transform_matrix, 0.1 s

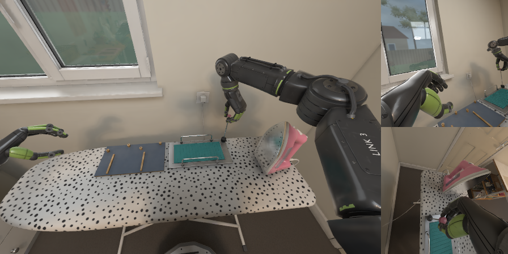R 574 -224 1042, 18 24 -95, -57 -76 -30, 7, tips 16 37 124, 21 66 126, 5 53 124, -13 54 122, -28 56 109. L 426 373 1096, 37 -68 -63, -79 14 -60, 36, tips 15 -22 124, 21 -73 126, 4 -72 125, -13 -73 121, -28 -75 109. Base. Head -6 43. Camera 105 -5 1432, 73 -7 -68, -10 -100 0
right matrix: 0.800 -0.572 0.179 0.574 -0.599 -0.764 0.238 -0.224 0.001 -0.298 -0.955 1.042; gripper: 0.007; thumb: 0.016 0.037 0.124; index: 0.021 0.066 0.126; middle: 0.005 0.053 0.124; ring: -0.013 0.054 0.122; little: -0.028 0.056 0.109
left matrix: -0.496 -0.785 0.370 0.426 -0.721 0.135 -0.680 0.373 0.484 -0.604 -0.633 1.096; gripper: 0.036; thumb: 0.015 -0.022 0.124; index: 0.021 -0.073 0.126; middle: 0.004 -0.072 0.125; ring: -0.013 -0.073 0.121; little: -0.028 -0.075 0.109
base: 0.000 0.000 0.000
head: -0.098 0.750

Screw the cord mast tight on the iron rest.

right matrix: 0.802 -0.571 0.175 0.574 -0.597 -0.765 0.242 -0.225 -0.005 -0.299 -0.954 1.043; gripper: 0.000; thumb: 0.019 0.045 0.121; index: 0.021 0.059 0.124; middle: 0.005 0.052 0.124
left thumb: 0.015 -0.021 0.124; index: 0.021 -0.072 0.125
head: -0.100 0.750
